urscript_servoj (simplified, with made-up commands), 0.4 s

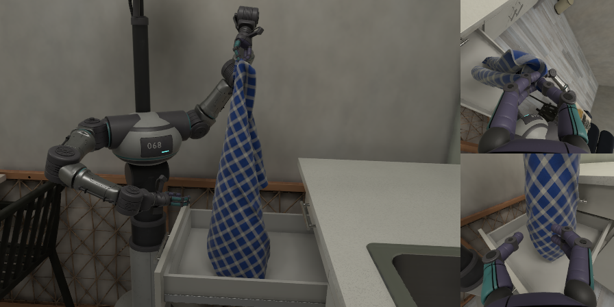R joints 85 38 75 84 -4 -54 -13, 350 -12 908, -21 96 -21, 98 21 -1, 33, tips 0 -23 96, 8 22 97, -8 22 97. L joints 154 34 83 49 128 102 -47, 324 187 1292, 54 -44 -72, 2 -85 53, 0, tips 0 4 96, 8 -2 97, -8 -2 97. Torso joints 256. Camera 1380 -451 1382, -83 48 -29, 49 87 2
right: servoj([1.4886, 0.6558, 1.3077, 1.4575, -0.0627, -0.9416, -0.2350])
right: rq_move(153)
right: set_thumb([0.000, -0.023, 0.096])
right: set_index([0.008, 0.022, 0.097])
right: set_middle([-0.008, 0.022, 0.097])
left: servoj([2.6803, 0.5878, 1.4465, 0.8566, 2.2260, 1.7731, -0.8280])
left: rq_move(255)
left: set_thumb([0.000, 0.004, 0.096])
left: set_index([0.008, -0.002, 0.097])
left: set_middle([-0.008, -0.002, 0.097])
set_torso([0.256])

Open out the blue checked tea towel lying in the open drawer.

right: rq_move(151)
right: set_thumb([0.000, -0.024, 0.096])
left: servoj([2.6574, 0.5759, 1.4892, 0.8251, 2.2120, 1.8101, -1.1341])
left: set_thumb([0.000, -0.013, 0.085])
left: set_index([0.008, 0.013, 0.089])
left: set_middle([-0.008, 0.011, 0.089])
